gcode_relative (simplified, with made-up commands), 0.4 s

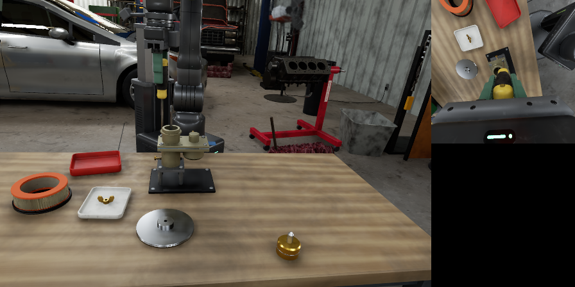R 277 -335 293, 1 0 -100, -55 84 0, 32. Base. Camera 863 -846 439, -56 73 -39, 77 63 7

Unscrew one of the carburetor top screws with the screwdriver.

G91 G1 X-0.4 Y0.4 Z-6.2 A-0.2 B0.1 C-2.6 S21.8
